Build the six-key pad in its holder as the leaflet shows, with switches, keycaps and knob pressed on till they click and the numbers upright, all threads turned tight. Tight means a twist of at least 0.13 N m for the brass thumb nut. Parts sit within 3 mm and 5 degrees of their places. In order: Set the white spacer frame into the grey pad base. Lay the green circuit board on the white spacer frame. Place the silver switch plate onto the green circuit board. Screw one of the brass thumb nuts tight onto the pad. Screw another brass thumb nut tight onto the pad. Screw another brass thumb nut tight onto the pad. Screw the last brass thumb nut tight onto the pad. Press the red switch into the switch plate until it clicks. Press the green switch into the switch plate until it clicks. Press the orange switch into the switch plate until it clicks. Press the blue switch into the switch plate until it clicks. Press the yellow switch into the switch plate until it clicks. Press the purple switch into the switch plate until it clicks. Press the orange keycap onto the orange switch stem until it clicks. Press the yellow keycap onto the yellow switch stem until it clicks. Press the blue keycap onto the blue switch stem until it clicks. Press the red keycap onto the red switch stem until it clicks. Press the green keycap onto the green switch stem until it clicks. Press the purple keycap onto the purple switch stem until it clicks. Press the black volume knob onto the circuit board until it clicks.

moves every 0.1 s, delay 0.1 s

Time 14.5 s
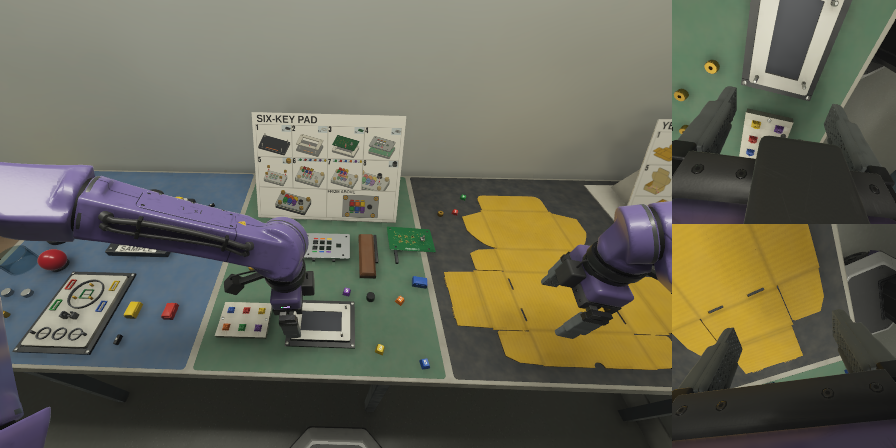C548 R601627313501600499495499400094e633581236 L472637313500600501510501400094e401541291

R461510548501429501500e488420561 L412485490500481501500e423513431
R460511549500428502500 L412485489499482501500e427527423
R460511549501428502500 L413486489499482501500e434542418
R462511547501433502500 L419487489499483501500e444559419
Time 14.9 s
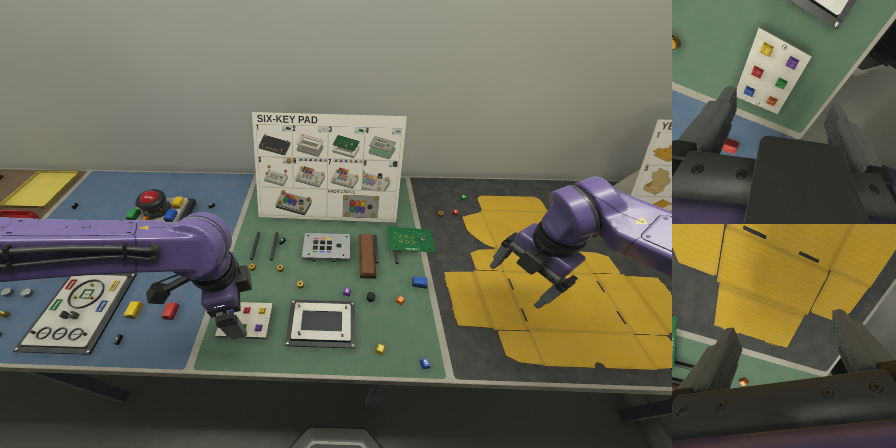C548 R590630328501600499566498425094e628557256 L444632310500600501530501405094e377548267

R465510543501438502500 L427489490499485500500e458581426
R467509540501441501500 L432489491499486500500e473605433
R467510542501439501500 L430489492499486501500e490609440
R466510545501435501500 L424489492499485501500e503592444
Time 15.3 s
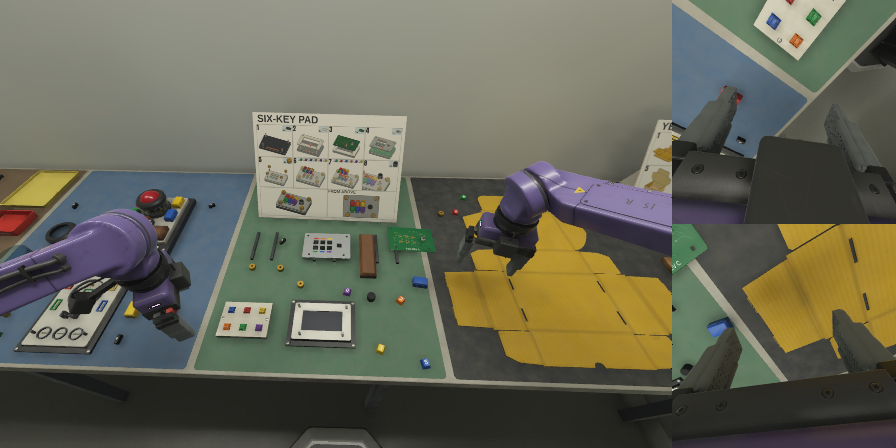C548 R580633341501600499598499483094e619551272 L421627308502600501545500411094e366578244

R464511547501431501500 L419489491499484502500e510565452
R463511547500429501500 L423490491499484502500
R463511546500428501500 L436491492499487502500
R465511543500427501500 L453494494499490502500
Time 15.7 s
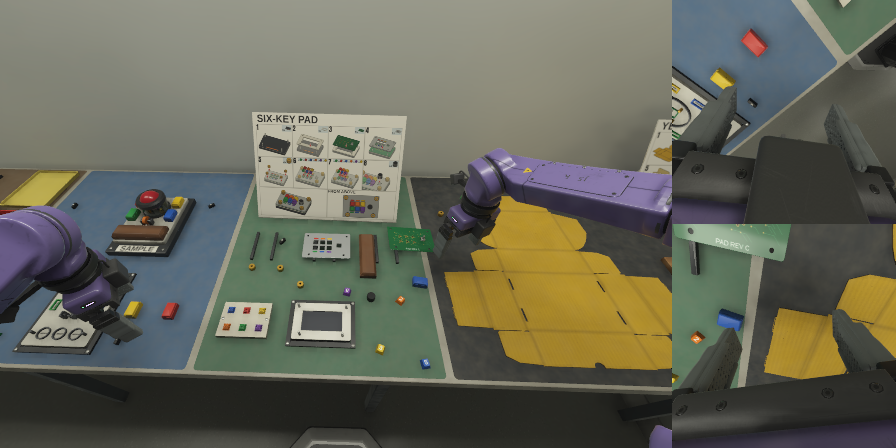C548 R569636355501600499584500555094e606552287 L398624305501600501559500419094e369595231

R468511540501427501500 L472496496
R472511536501431501500
R475512532501442501500
R477513529501456501500
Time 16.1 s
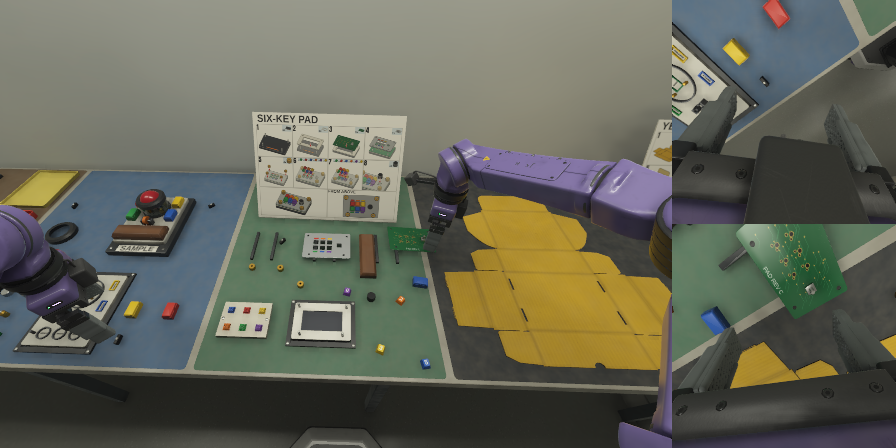C548 R559639367500600499524501597094e594556297 L391623304500600500563500422094e369596228

R480515525501473501500
R484515520
R490512513
hold
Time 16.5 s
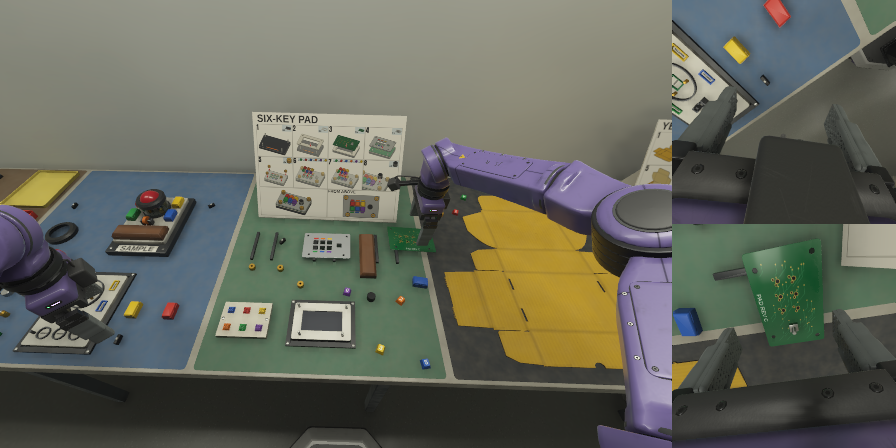C548 R554643374500600500501500600094e588561301 L391623304500600500563500422094e369596228

hold
hold
hold
R500500500500509499500
R500501500499520499500
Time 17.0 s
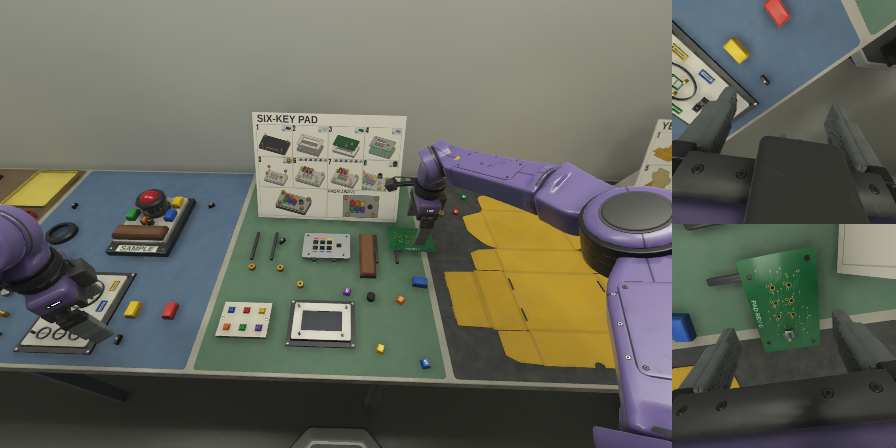C548 R553645375500600500500500600094e586562302 L391623304500600500563500422094e369596228

R500501500499535499500
R500502500499548499500
R500503500499559499500
R501503500499566498500
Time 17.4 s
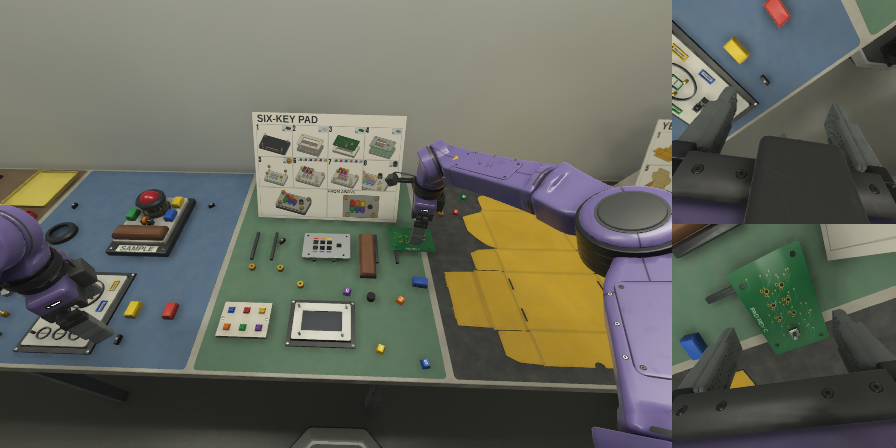C548 R553645375501600499538501593094e584563302 L391623304500600500563500422094e369596228

R501504499499569498500
R500503499499571498500
R500504499499571499500
R499504500499571499500
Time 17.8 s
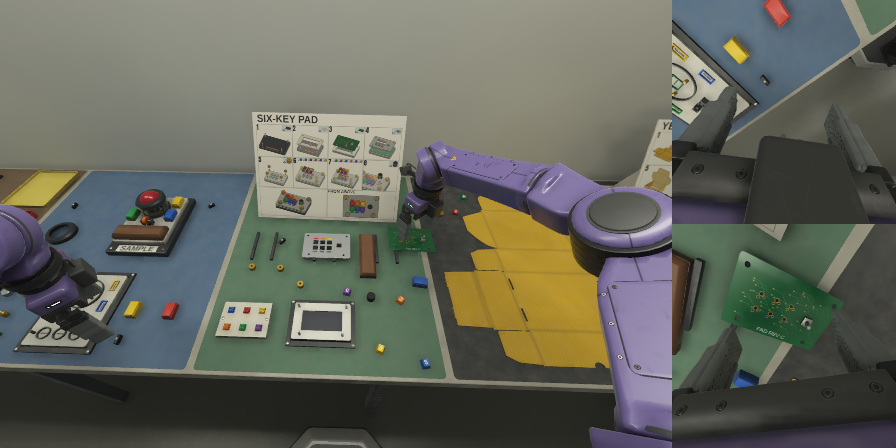C548 R554646375501600497591500542094e583564303 L391623304500600500563500422094e369596228

R500505500498571500500
R499506501498571501500 L500500500
R499507501499571501500e501502500
R499507501499571501500
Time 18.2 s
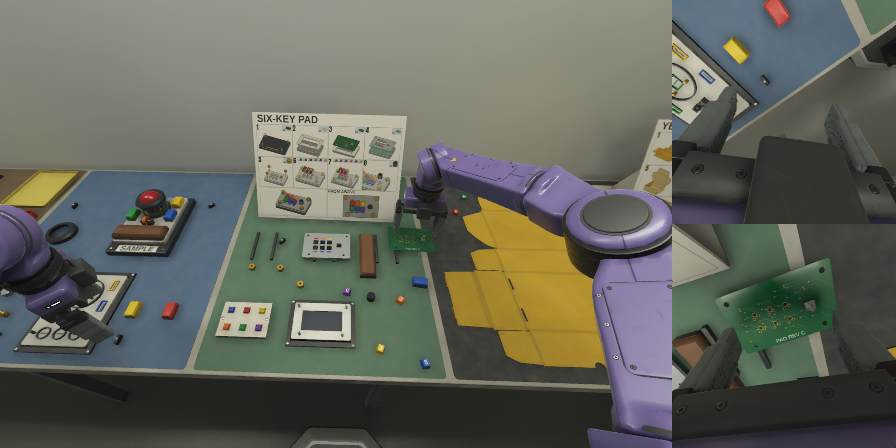C548 R553647375499600496597500476094e583565303 L391623304500600500563500422094e369596228

R499507500499571501500
R500507500499570502500
R500507500499565502500
R500506501499556501500
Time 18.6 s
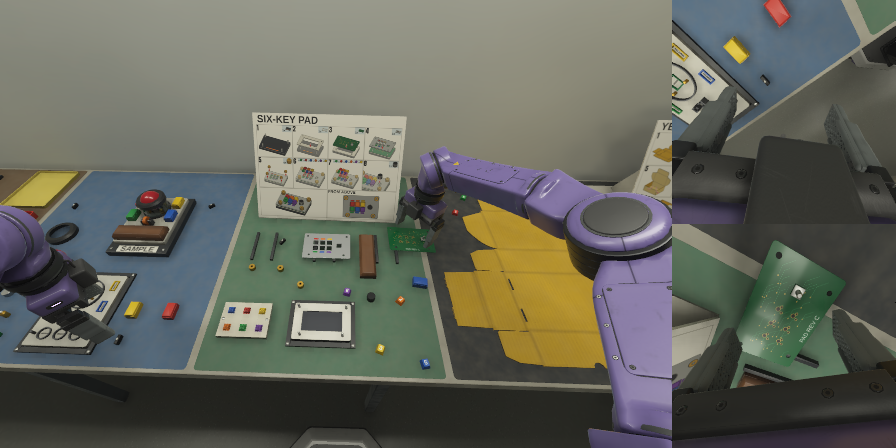C548 R553650375494600497552501415094e584566303 L391623304500600500563500422094e369596228

R500508501499541501500
R499511500499526501500
R500515500
R500517500500506500494
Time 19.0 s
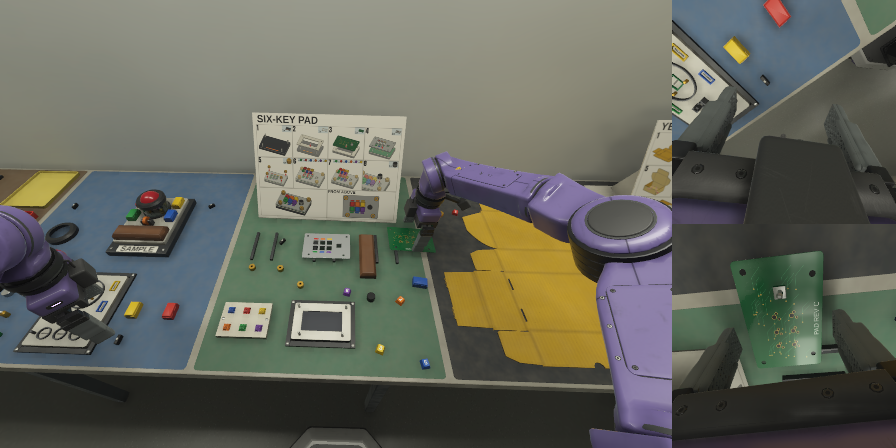C548 R553653375492600500503500400094e586567303 L391623304500600500563500422094e369596228

R500514500
hold
hold
hold
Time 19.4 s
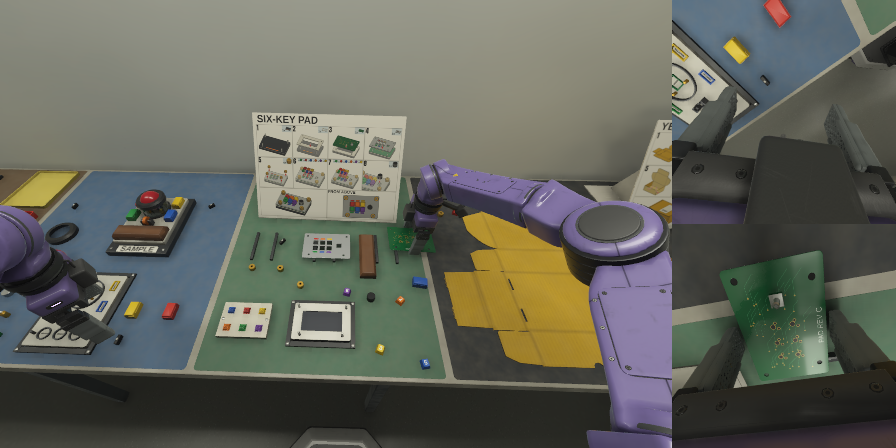C548 R553657375492600500498500400088e585569303 L391623304500600500563500422094e369596228

hold
R500500500500500500489
hold
hold
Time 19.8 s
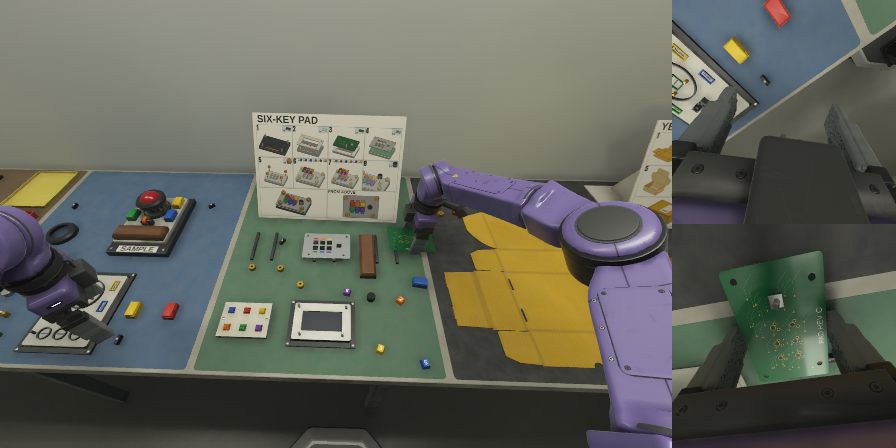C548 R553657375492600500498500400084e585569303 L391623304500600500563500422094e369596228

hold
hold
R500500500500500500490
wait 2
R500489500
R497477498
R487463493
R472456485
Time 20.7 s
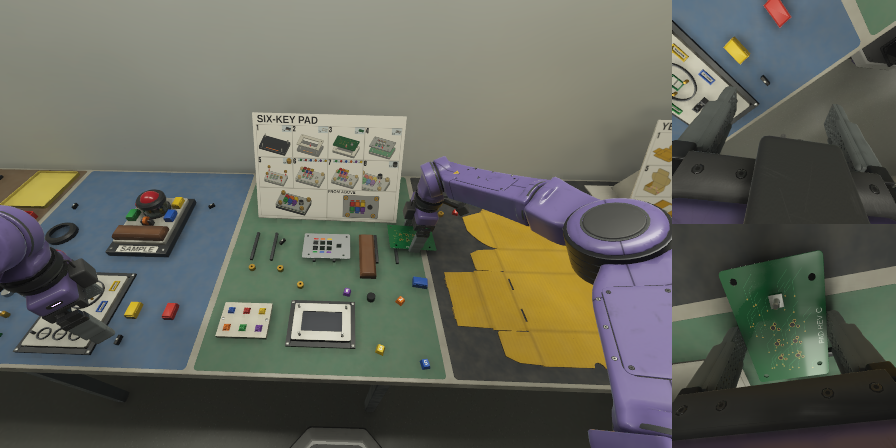C548 R552652375492600500498500400084e586566302 L391623304500600500563500422094e369596228

R453460475499500498500
R438470467499500497500
R428482461499500496500e474474502
R424492459
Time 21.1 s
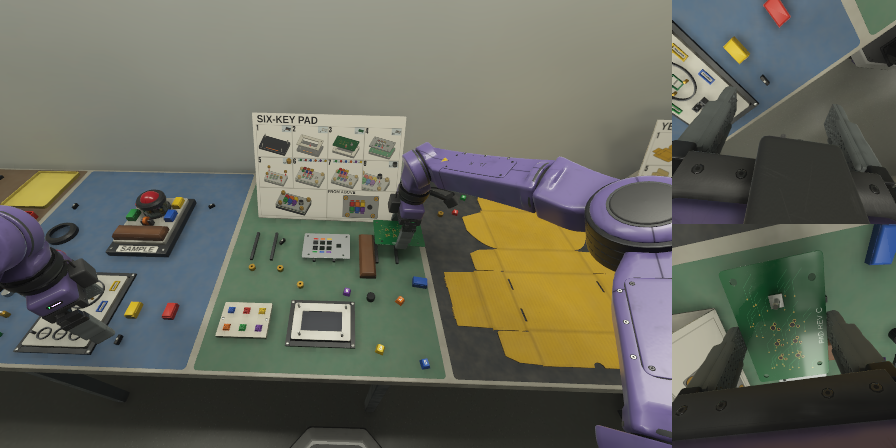C548 R535641366495600500497500400084e583556302 L391623304500600500563500422094e369596228

R423498457500500497500
R424501458500501497500
R430504461500501497500
R439507467500500497500
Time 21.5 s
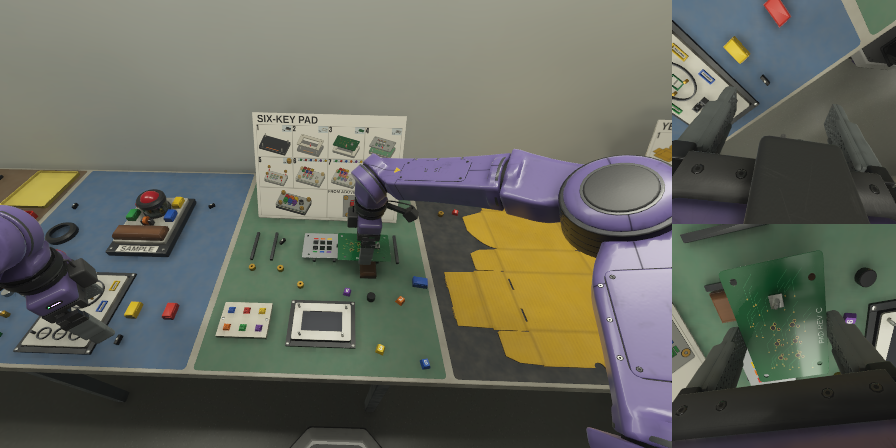C548 R511641353499600500497500400084e570552303 L391623304500600500563500422094e369596228

R453512475
R467515482
R481512489
hold
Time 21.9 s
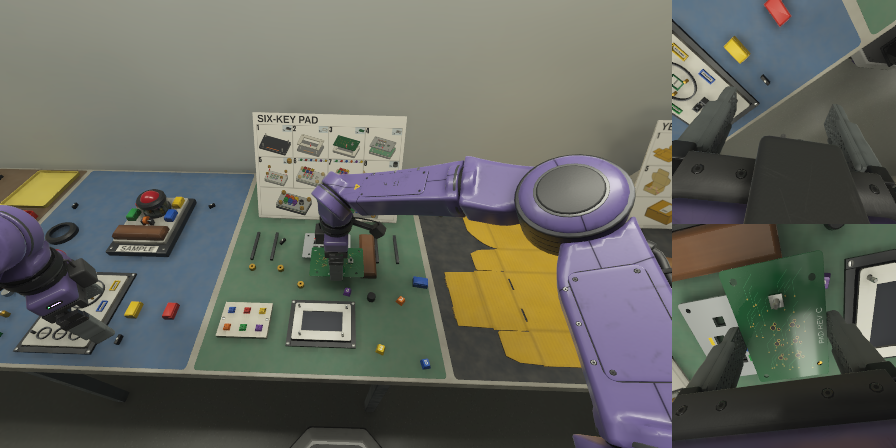C548 R498645346501600500497500400084e562554304 L391623304500600500563500422094e369596228

R497502498
hold
hold
hold
R499501491
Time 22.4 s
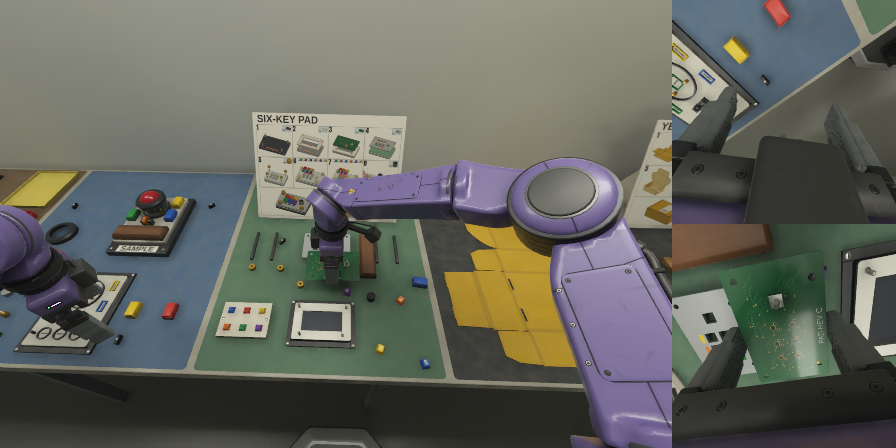C548 R497646346500600500497500400084e561555305 L391623304500600500563500422094e369596228

R497501480
R493501464
R491502452
R489502444e501485495
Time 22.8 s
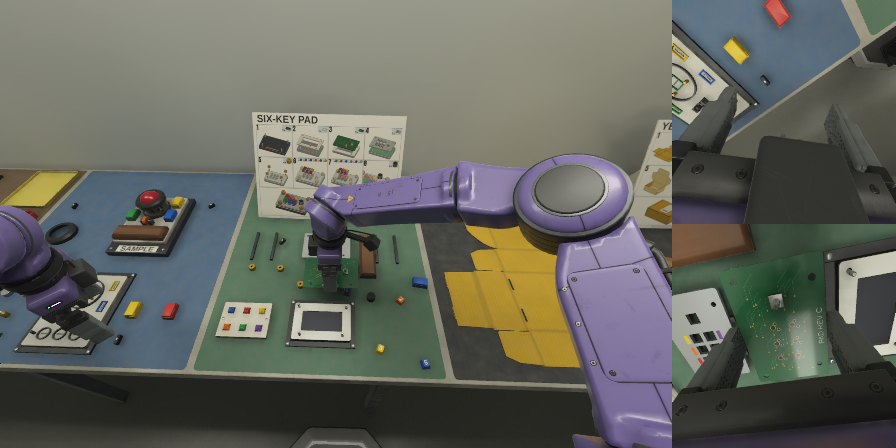C548 R496646337500600501497501400084e562552304 L391623304500600500563500422094e369596228

R489503441e498485495
R490503447
R492505455
R495508469
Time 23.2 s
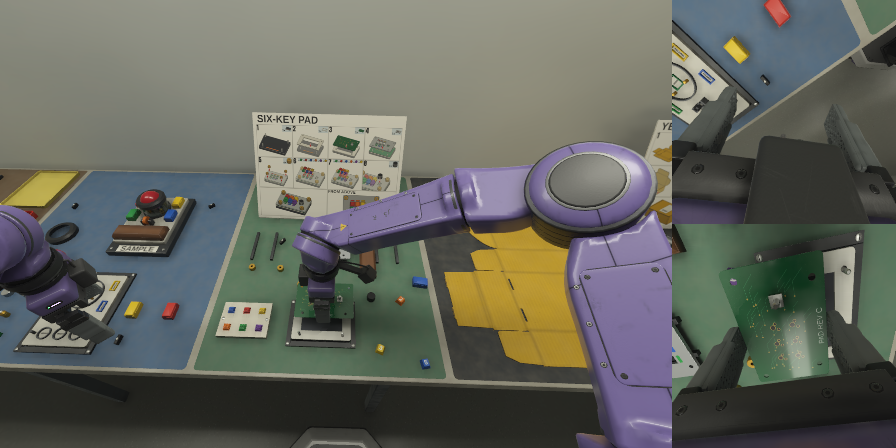C548 R493647322500600501497501400084e562549303 L391623304500600500563500422094e369596228

R497511480
R498512490
R499512495
hold
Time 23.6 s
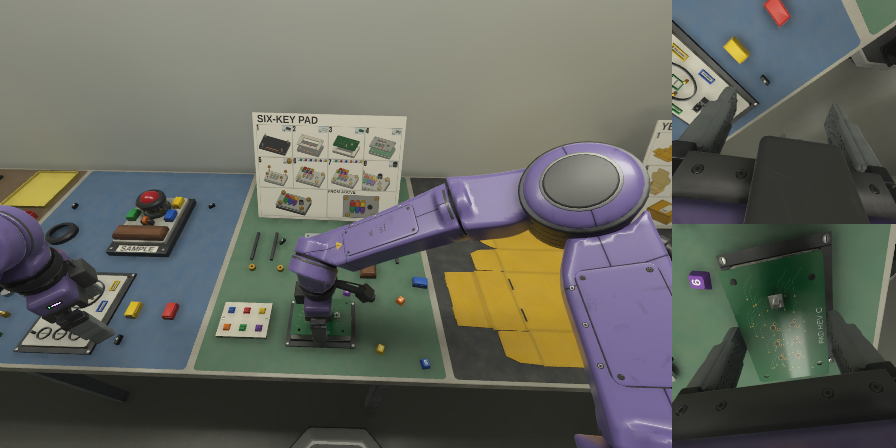C548 R491650315500600500497500400084e560549303 L391623304500600500563500422094e369596228

hold
hold
hold
R500504500
R500507500
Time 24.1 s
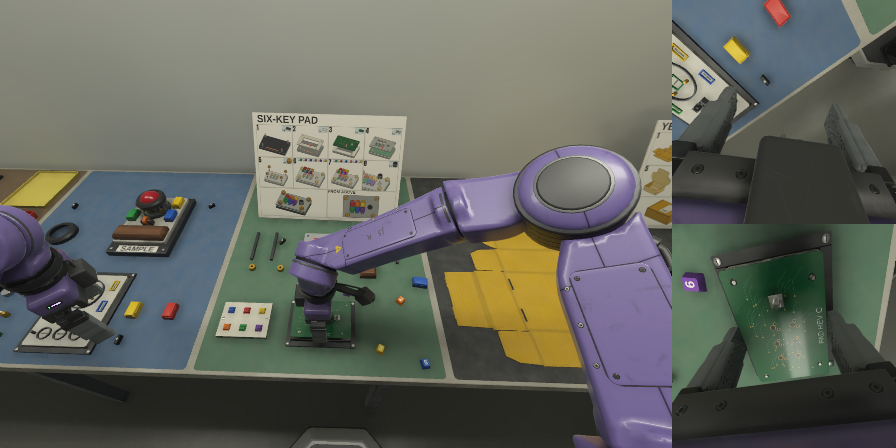C548 R491652315500600500497500400084e560550303 L391623304500600500563500422094e369596228

R500507500
hold
hold
hold
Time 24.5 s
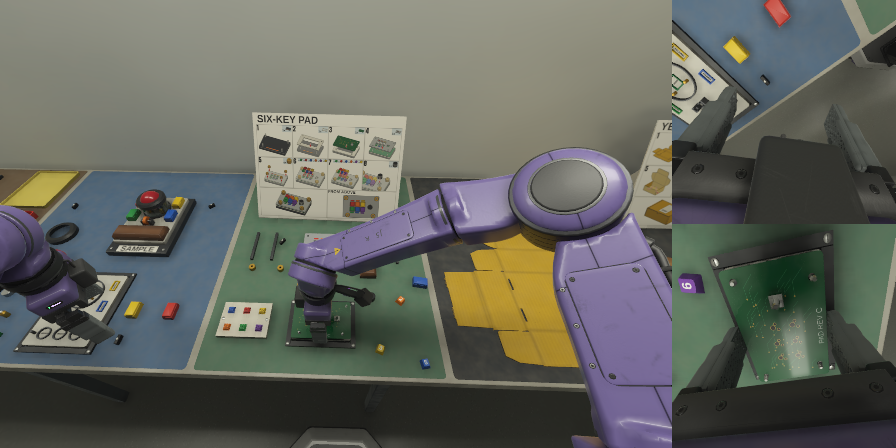C548 R491653315501600500497500400084e559551304 L391623304500600500563500422094e369596228

hold
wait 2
R499502499
R500502499
hold
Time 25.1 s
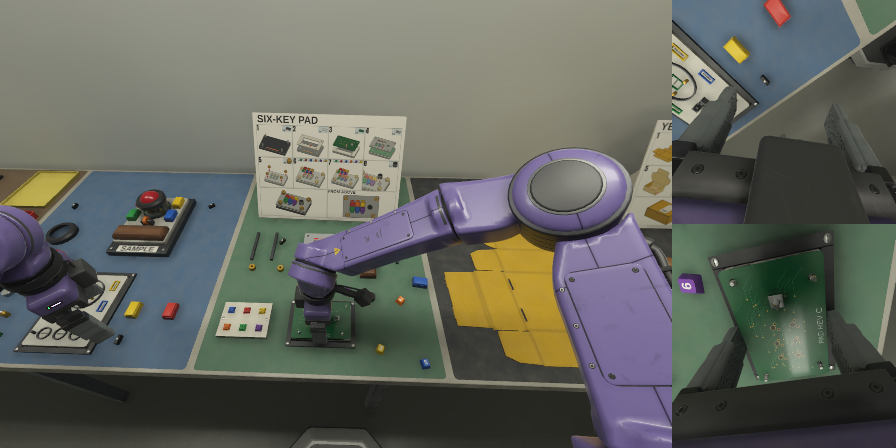C548 R491653315501600500497500400084e559551304 L391623304500600500563500422094e369596228

R501501499500501501500
hold
R501501500
hold
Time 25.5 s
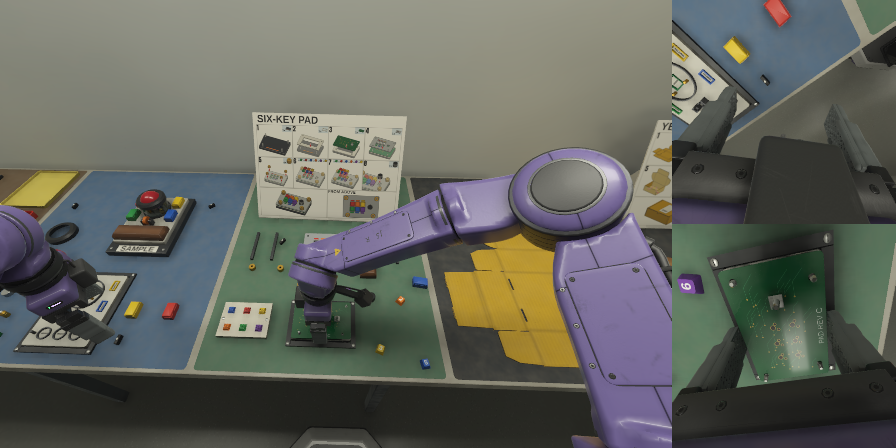C548 R492654315500600500496500400084e560551304 L391623304500600500563500422094e369596228

R501500501
R500500501
hold
R499500501
R499500500
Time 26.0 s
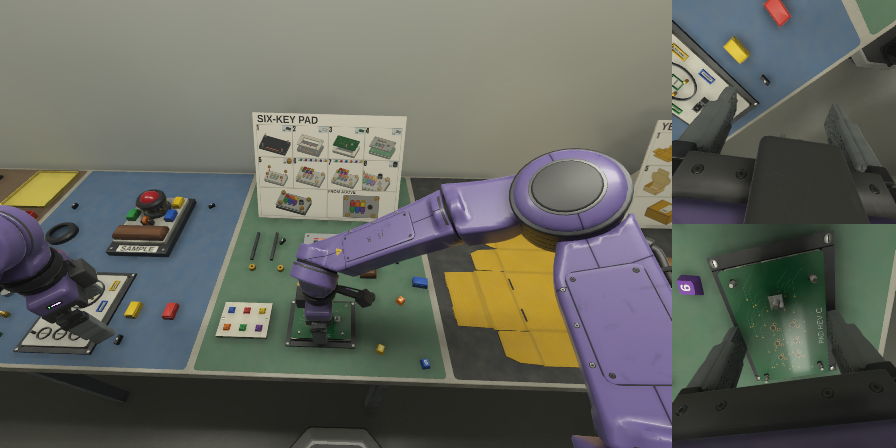C548 R491654315500600500496500400084e560551304 L391623304500600500563500422094e369596228

hold
hold
hold
R501499499
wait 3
